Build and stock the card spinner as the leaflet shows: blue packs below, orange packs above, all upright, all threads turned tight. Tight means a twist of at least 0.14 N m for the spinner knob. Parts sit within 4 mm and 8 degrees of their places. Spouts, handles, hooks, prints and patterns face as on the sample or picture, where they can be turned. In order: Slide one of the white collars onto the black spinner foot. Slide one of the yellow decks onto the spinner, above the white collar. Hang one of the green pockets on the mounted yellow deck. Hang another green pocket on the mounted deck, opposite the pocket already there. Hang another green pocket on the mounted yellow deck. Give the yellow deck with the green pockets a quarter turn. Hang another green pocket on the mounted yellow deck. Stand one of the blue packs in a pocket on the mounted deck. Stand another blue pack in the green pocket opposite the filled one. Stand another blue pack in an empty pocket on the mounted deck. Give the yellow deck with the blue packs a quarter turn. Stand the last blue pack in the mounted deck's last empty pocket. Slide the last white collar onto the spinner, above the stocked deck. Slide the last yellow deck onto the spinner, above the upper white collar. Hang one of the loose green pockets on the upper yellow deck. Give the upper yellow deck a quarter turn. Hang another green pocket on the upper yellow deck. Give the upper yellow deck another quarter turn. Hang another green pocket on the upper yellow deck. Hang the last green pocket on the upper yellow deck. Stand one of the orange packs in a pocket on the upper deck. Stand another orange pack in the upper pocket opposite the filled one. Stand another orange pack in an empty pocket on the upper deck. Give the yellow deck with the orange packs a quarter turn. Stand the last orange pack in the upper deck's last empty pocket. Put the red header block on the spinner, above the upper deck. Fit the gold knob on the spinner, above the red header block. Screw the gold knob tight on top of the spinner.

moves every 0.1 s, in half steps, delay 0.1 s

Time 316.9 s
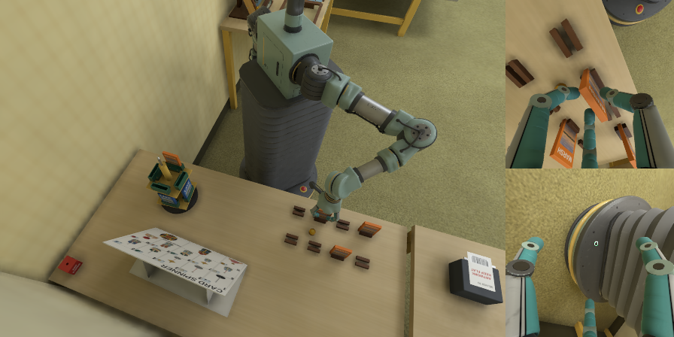C558 R521852569532587462498461408142t500418647i571541647m429541647e504731586 L567750352500600499532501595035t500526646i522487646m478487647e624662380

Lt500488500i490506500m511507500
Lt500499500i498501500m503501499
Lt500497497i496503497m505503496
Lt500494496i494504496m506505495
hold
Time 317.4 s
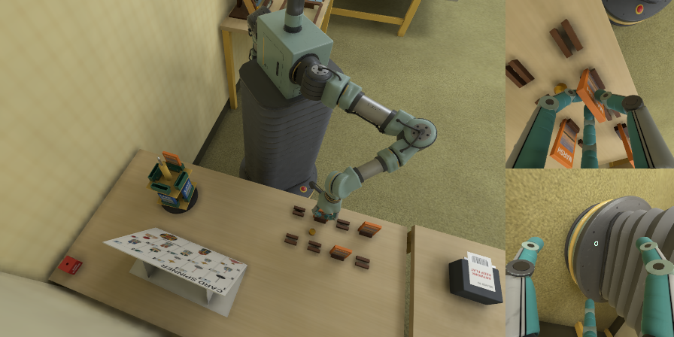C558 R521852569532587463498461408142t500418647i571541647m429541647e504731586 L567750352500600499532501595014t500516646i513492646m488492645e624662380

Lm505504498
hold
Lt500494498
hold
hold
